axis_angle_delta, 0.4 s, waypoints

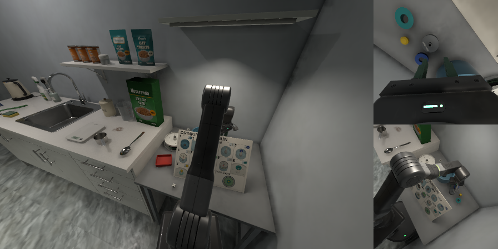R 644 -232 108, 0 0 -100, -58 81 0, 40. Base. Camera -79 3 720, 82 4 -57, 5 -100 0

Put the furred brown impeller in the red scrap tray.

position: 3.3 7.2 1.6; rotation: 0.01 0.01 -1.00 26.8; gripper: 4.0
base: 0.0 0.0 0.0
